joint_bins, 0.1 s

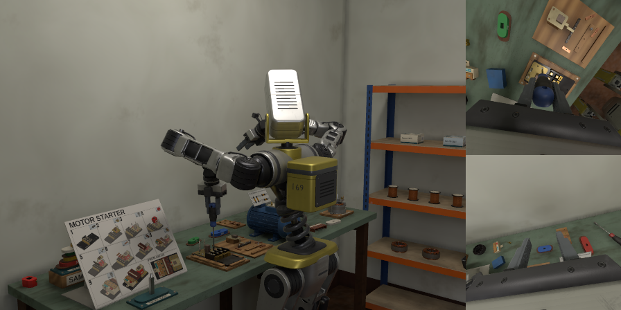R joints 134 73 -111 125 -109 68 56, 484 -291 424, 78 0 -62, 0 -100 0, 50. L joints 108 11 -116 97 -74 61 3, 413 -12 190, 3 -9 -100, -96 -26 0, 32. Torso joints 472. Base. Camera -972 1449 717, 65 -75 -14, -75 -66 0

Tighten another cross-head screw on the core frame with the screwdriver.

128 128 128 128 128 128 128 117 124 128 133 124 128 135 81 53 128 128 128 128
